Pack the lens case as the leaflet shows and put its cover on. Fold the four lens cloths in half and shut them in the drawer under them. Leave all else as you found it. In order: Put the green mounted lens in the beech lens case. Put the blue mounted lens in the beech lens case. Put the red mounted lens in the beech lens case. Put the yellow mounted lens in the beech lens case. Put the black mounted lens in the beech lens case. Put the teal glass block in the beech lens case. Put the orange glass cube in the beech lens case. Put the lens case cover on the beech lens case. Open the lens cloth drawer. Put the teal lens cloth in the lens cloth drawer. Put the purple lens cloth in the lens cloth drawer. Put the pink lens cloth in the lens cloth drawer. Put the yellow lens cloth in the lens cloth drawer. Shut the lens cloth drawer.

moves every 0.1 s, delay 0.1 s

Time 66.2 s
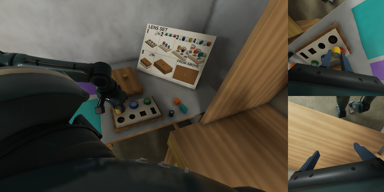C546 R596582239500600500425500566110e622526168 L475616339508598518409500541028e400543313 E541546

L504505488
L505507485
L504506486
L503506491
L501507496
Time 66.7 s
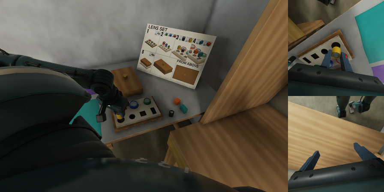C546 R596582239500600500425500566110e622526168 L477618332508598518409500541028e401543315 E541546

L500507499
L500506499
hold
hold
L500500500
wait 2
L500501500
L500502500
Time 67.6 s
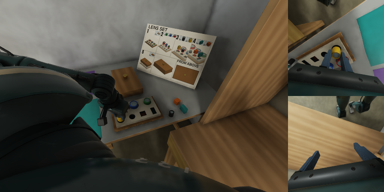C546 R596582239500600500425500566110e622526168 L477621332508598518409500541028e402543316 E541546

L500503500
L500504500
L500505500
L500505500
L500504500
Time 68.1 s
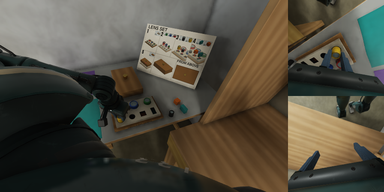C546 R596582239500600500425500566110e622526168 L477623332508598518409500542028e403543317 E541546

L500504500
L500504500
L500504500
L500503500
hold
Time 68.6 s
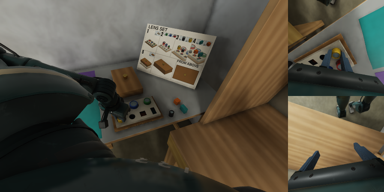C546 R596582239500600500425500566110e622526168 L477626332508598518409500542028e403543318 E541546

hold
hold
L500500500500500499513
hold
hold
hold
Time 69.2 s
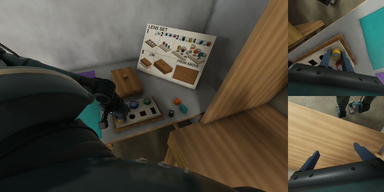C546 R596582239500600500425500566110e622526168 L477626332509598518409500542037e403543318 E541546

hold
hold
L500493500498501501500
L500486500496501502500
L500484500495501503500
L503486501495502503500
